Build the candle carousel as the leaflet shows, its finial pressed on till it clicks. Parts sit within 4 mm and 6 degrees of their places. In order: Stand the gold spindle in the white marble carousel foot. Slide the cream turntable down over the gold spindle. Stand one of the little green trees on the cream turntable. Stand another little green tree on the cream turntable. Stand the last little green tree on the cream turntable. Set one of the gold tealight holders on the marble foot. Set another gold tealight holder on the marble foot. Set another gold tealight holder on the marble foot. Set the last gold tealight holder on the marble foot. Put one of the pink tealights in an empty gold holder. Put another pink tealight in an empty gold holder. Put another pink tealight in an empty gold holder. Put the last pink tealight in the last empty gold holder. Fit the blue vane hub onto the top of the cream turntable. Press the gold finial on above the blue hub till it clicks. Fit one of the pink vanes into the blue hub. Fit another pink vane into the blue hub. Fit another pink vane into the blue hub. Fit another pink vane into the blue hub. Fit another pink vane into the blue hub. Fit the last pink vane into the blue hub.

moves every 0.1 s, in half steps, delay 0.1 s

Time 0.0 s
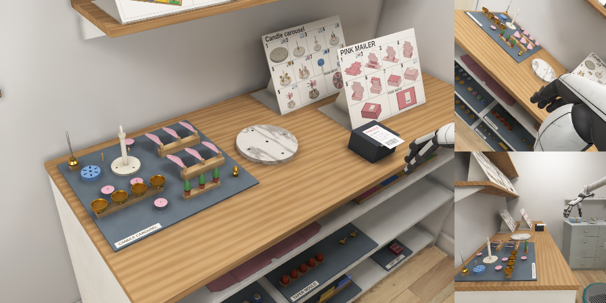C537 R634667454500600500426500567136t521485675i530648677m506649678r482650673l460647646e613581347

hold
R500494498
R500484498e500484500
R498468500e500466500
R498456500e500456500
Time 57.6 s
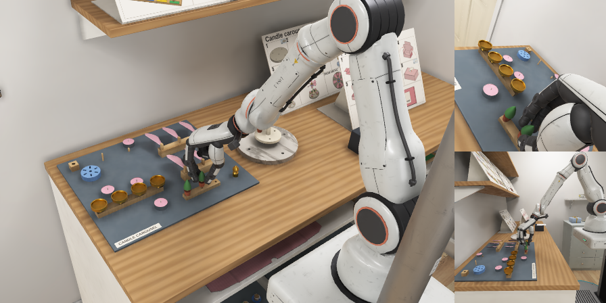C537 R488704499492600495411495546012t521549676i534581678m509583678r486557587l470557578e560564435

R517446508500504500500r499501496l500500497
R530438515500508500500r499501496l500501497
R551434531500512500500
R569438546500518500500r500501497l500501497
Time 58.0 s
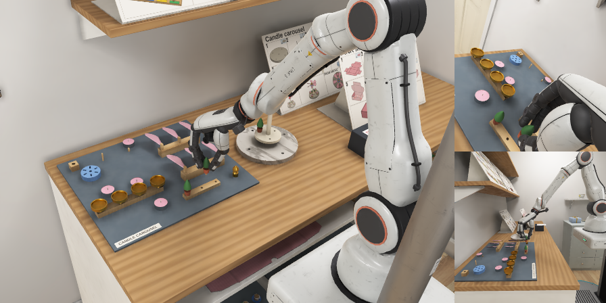C537 R494691503491600496414495550012t521549676i534581678m509583677r486558582l469558574e567559427

R582444556500522500500
R588456560498522498500r500502498l500501498
R591464564498520498500
R593468567500520498500
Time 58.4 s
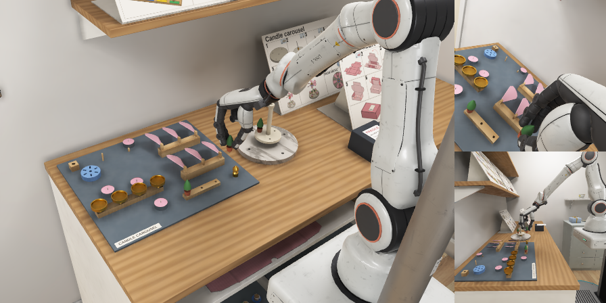C537 R512681515490599497423494564012t521549676i534581678m509583677r486560580l469559572e574557423

R593474569500518498500r499502499
R593478571500516496500
R594482575500516496500
R592486573500516498500
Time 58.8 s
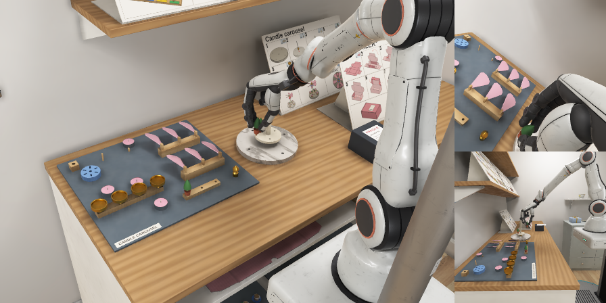C537 R532676531490599497432495573012t521549676i534581678m509583677r485561579l469560572e578558426

R590490576500514498500
R586494578502512498500
R580502581502512498500
R568510576502510498500
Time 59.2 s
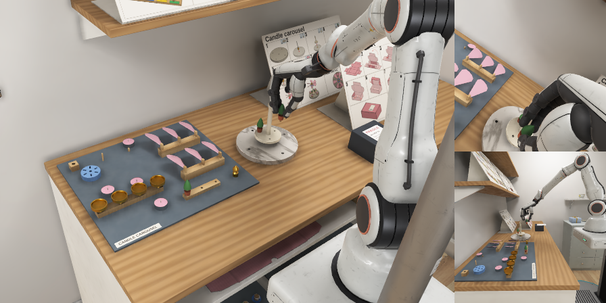C537 R549674545490599498438495578012t521549676i534581678m509583677r485561579l469560572e581560433

R547520570502510498500
R524532558502508500500
R494546545502506500500
R473558535502506498500
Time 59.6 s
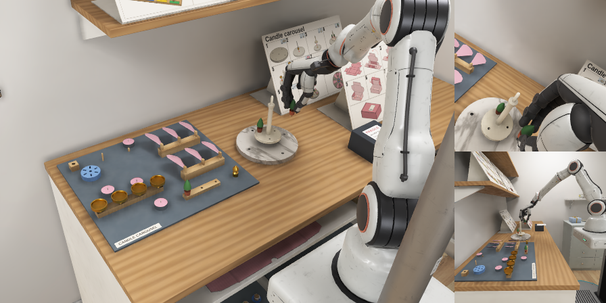C537 R557682561490599497444496582012t521549676i534581678m509583677r485561579l469560572e584568448

R458560520504504498500
R453556511504504500500
R460544502
R470532499
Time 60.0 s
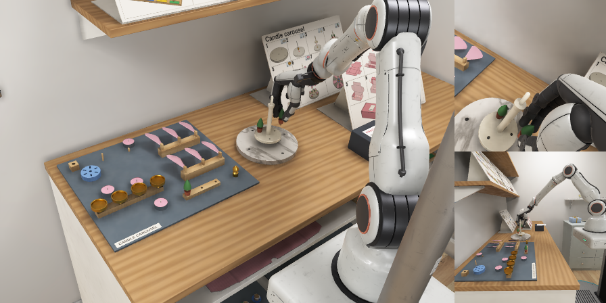C537 R549694565490600498446497584012t521549676i534581678m509583677r485561579l469560572e580573455

R484516498
hold
hold
hold
